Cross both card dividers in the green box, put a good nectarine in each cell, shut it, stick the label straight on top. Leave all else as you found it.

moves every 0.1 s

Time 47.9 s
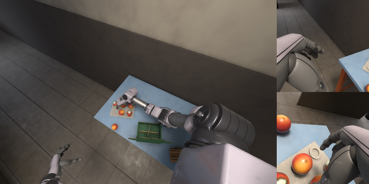C559 R460716340499600500403499476051t515502625i525591626m505544574r489540566l473538559e542650296 L404672252537581546579499439096t515512623i526395624m505394625r484394622l460398603e478653184 E440558

R476503450500482500500t500504500
R476503450500482500500
R476504449500483499500t500504500i500498500
R476504449499483499500t500508500i499493500m500500498r500500498l500500499
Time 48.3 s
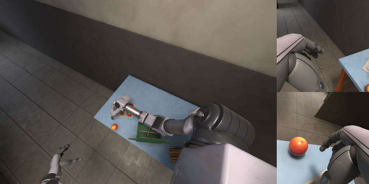C559 R451718319499600500412500453045t515506625i524587626m505544574r489540566l473538559e532652285 L404672252537581546579499439096t515512623i526395624m505394625r484394622l460398603e478653184 E440558

R478504452499484499500t500499500i500501500m500500501r500500501l500500501
R481503459500485499500t500498500i500501500m500500501r500500501l500500501
R485503467500488500500m500500501r500500501
R491501482
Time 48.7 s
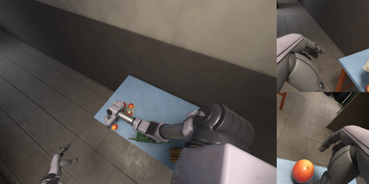C559 R443719303500600500423500437045t515506625i524587626m505544574r489540566l473538560e523650276 L404672252537581546579499439096t515512623i526395624m505394625r484394622l460398603e478653184 E440558

hold
hold
R500500500
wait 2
R501500499
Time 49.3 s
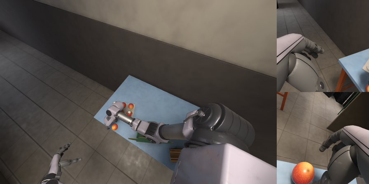C559 R443719303500600500423500437045t515506625i524587626m505544574r489540566l473538560e522650275 L404672252537581546579499439096t515512623i526395624m505394625r484394622l460398603e478653184 E440558

hold
hold
hold
R500513500
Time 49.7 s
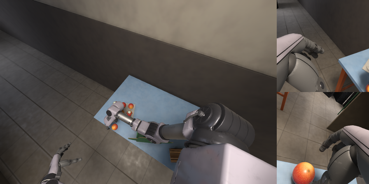C559 R443719303500600500423500437045t515506625i524587626m505544574r489540566l473538560e522650275 L404672252537581546579499439096t515512623i526395624m505394625r484394622l460398603e478653184 E440558

R500525500500499499500
R501531500t500504500i500496500m500500499r500500499l500500499
R500527501t500500499i500500499m500499500r500500499
R501524500t500499500i500501500m500500501r500499500
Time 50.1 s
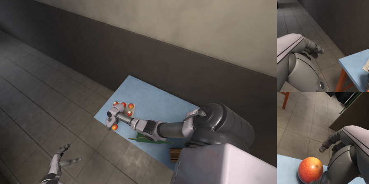C559 R443730303501600500423500436042t515507624i524585626m505543574r489540566l473538559e518648278 L404672252537581546579499439096t515512623i526395624m505394625r484394622l460398603e478654184 E440558

R500519500t500504500i500496500m500500499r500500499
R500511500t500501500i500498500m500501500r500500501l500500501
R500504501t500502500i500498500r500501500
Ri500501500r500500501
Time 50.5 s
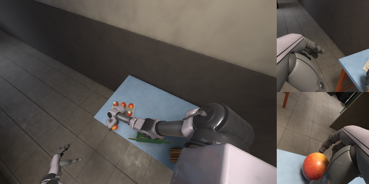C559 R443735303501600500423500436040t515508624i524584626m505544574r489540566l473538560e516647280 L404672252537581546579499439096t515512623i526395624m505394625r484394622l460398603e478654184 E440558

R500500500i500498500
Rt500503500i500495500
Rt500504500
Ri500495500
Rt500499500i500495500
